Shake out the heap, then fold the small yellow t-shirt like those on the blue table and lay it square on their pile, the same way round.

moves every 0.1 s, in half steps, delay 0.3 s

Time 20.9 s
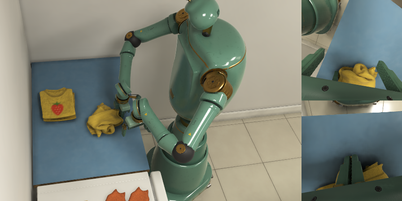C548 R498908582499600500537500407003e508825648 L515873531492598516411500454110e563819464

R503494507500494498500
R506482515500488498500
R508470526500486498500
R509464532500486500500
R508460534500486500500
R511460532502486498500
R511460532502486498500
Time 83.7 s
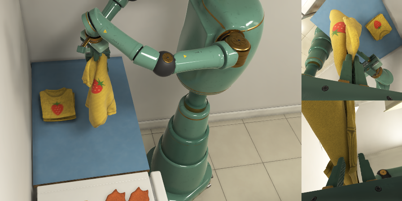C548 R475796551533514407594500533029e503748642 L469759531499598520427486566003e533728493

R511504469
R511504473
R510502479
R504500490
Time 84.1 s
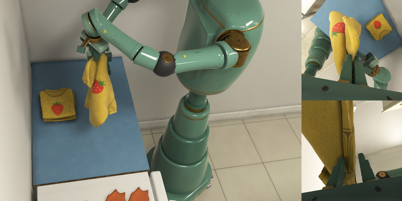C548 R478796545534514407594500534029e503750638 L469759531499598520427486566003e533728493

hold
hold
R502500500
hold
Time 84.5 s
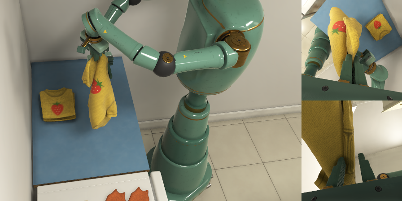C548 R479797542534514407594500534029e503750636 L469759531499598521427486566003e533728493

hold
hold
hold
hold
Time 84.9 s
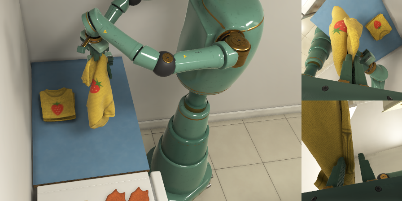C548 R479797542534514407594500534029e503750636 L469759531499598521427486566003e533728493

hold
hold
hold
hold
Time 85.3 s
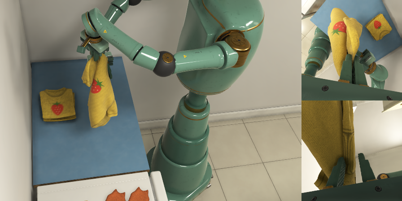C548 R479797542534514407594500534029e503750636 L469759531499598520427486566003e533728493

hold
hold
hold
hold
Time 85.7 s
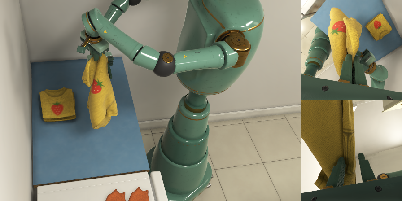C548 R479797542534514407594500534029e503750636 L469759531499598520427486566003e533728493

hold
hold
hold
hold
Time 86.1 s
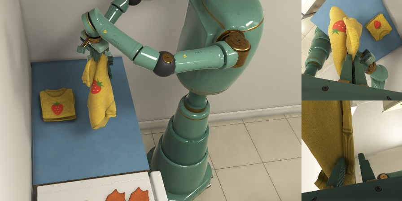C548 R479797542534514407594500534029e503750636 L469759531499598521427486566003e533728493

hold
hold
hold
hold
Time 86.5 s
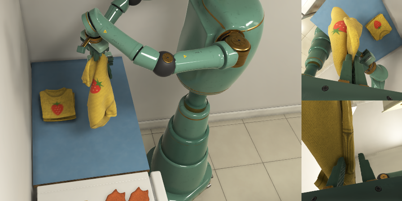C548 R479797542534514407594500534029e503750636 L469759531499598521427486566003e533728493

hold
hold
hold
hold
hold
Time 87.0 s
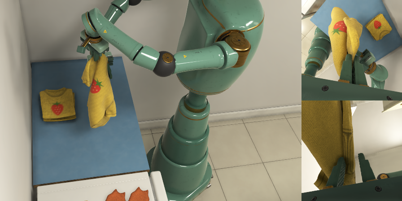C548 R479797542534514407594500534029e503750636 L469759531499598521427486566003e533728493

hold
hold
hold
hold
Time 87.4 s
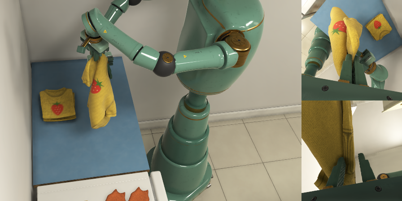C548 R479797542534514407594500534029e503750636 L469759531499598521427486566003e533728493

hold
hold
hold
hold
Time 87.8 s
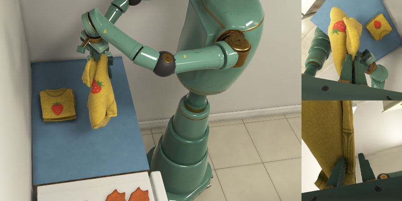C548 R479797542534514407594500534029e503750636 L469759531499598521427486566003e533728493

R494504511496508501500
R488508522494518501500
R483510532492524499500
R480512537492526499500
R479514541494528499500
R479516541496532499500
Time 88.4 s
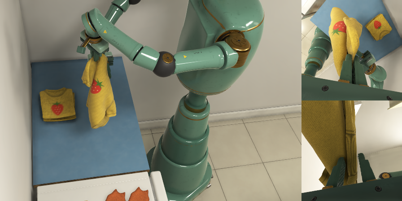C548 R477798545524510403597501524029e503752643 L469759531499598521427486566003e533728493

R478518535498534498500
R481520529503534496505
R487520530507532495500 L500500498
R490522535511530494503 L498500498
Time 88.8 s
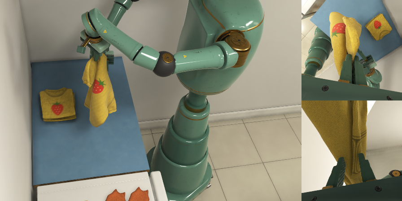C548 R472802553501507400600501501029e506757656 L469759531499598521427486566003e533728493

R495524542515526492500 L497500495
R500524547517522493503 L493502495
R511522544520518491500 L491504492
R520520540524514492503 L489504492
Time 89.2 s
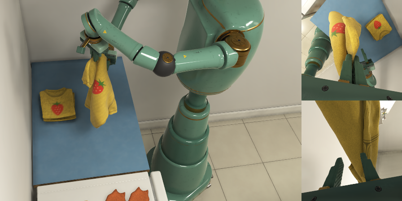C548 R469807561480515403598497480036e511761668 L468760531499598521427486566003e533728493

R530518540526510492500 L488504490
R536516541526504492503 L488506488
R544512542525500494500 L488506488
R548510541525496494503 L486506489
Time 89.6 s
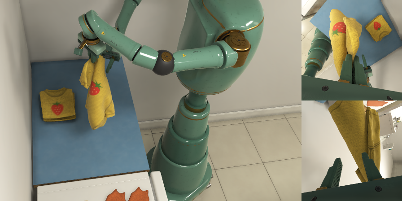C548 R473811570471532410595496468042e516763678 L465761529500598521427486566003e532728496

R552506539525492494500 L488504490
R553502537523488496504 L490504490
R555500534521486497500 L490504490
R556500530521484497503 L491504490
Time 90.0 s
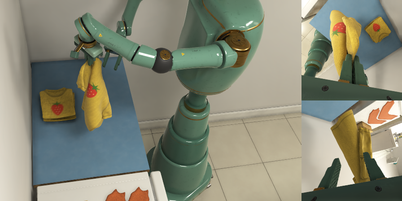C548 R482814579474549417595498469048e519758686 L462762526500598521427486566003e531728498

R551498525519484497500 L493502493
R543496521516486499500e497466506 L495500495
R526498513e499482504
Re498492500
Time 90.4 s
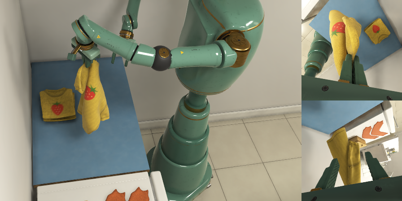C548 R493813585483561423598500479055e518747690 L460763525499598521427486566003e530728501

hold
hold
hold
hold
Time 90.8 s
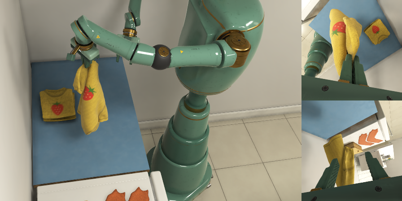C548 R497813587486564425598500482055e518745691 L460763524499598520427485566003e530727501

hold
hold
hold
L500500500
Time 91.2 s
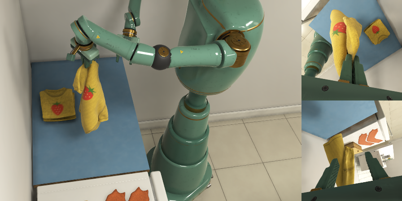C548 R496813587486564425598500482055e518745691 L460763524499598521427485566003e530727501

R502502500 L500502500
R502510500e502516500 L502510500e497514504
R502522500e502530502 L502522500e498532502
R502534500e504542503 L502534500e497544504
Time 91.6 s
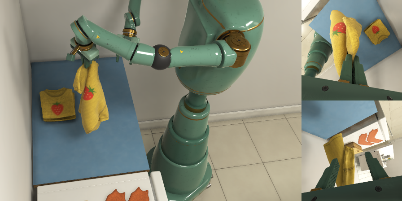C548 R496813587486564425598500482055e518745691 L460763524499598521427485566003e530727502

R500540498e504548503 L500542500e498548502
R500548500e502554500 L500548500e498550500
R502552500e502558502 L502552500e498556498
R502548500e504556503 L502548500e498554498
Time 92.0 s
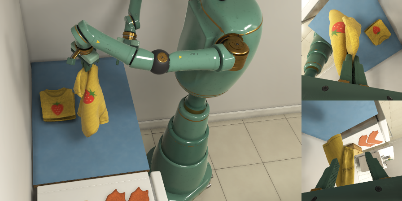C548 R496820586486564425598500482055e519753691 L460770524499598521427485566003e529736502

R500538500e502546502 L500536500e498544500
R500536500e502544502 L502536500e496542499
R502536500e502544502 L502538500e498542498
R502534500e500540502 L502534500e498538498
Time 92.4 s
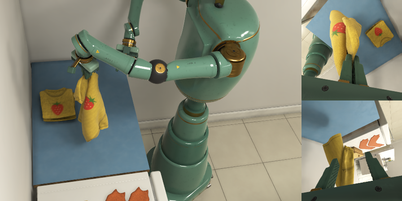C548 R497830586486564425598500482055e519764691 L459780524499598521427485566003e529747501

R502534500e500540502 L500532500e496536499
R500534500e500542502 L500534500e496538497
R500540500e502548502 L502540500e497544495
R500536500e502544502 L502536498e497542495
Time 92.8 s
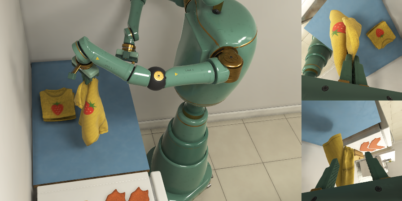C548 R497838586486564425598500482055e519773692 L460788524499598521427485566003e528756501

R502534500e500540502 L502534500e496538497
R502534500500498500500e500540502 L502532500e496536497
R502532500e500540502 L502530500e497534495
R500530500e499538504 L500530500e497532495
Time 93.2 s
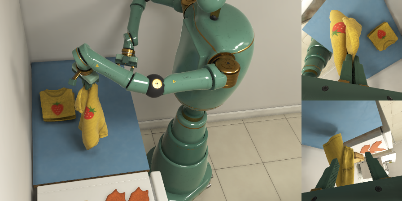C548 R497846586486564425598500482055e520782692 L460796524499598521427485566003e528764499

R500532500e499542504 L500532500e497536495
R502536500e499546504 L502536500e495540493
R502538500e501550504 L502538500e495544491
R500540500e501552504 L502540500e495544491
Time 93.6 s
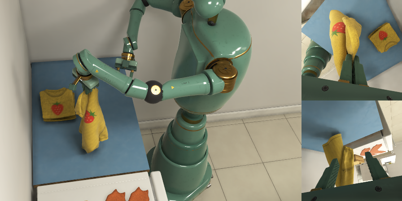C548 R496853586487564425599500483055e520791693 L459803524499598521427485566003e527772498

R500536500e501552504 L502536500e495540491
R502526500e501548506 L502526500e495534491
R502516500e503534505 L502514500
Re504516503
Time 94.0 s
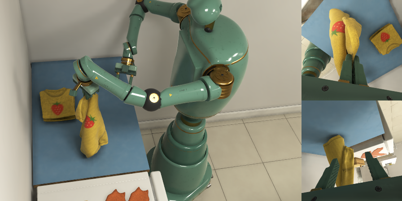C548 R496861586487564425599500483055e520801694 L460811524499598520427486566003e527781496

hold
hold
hold
hold
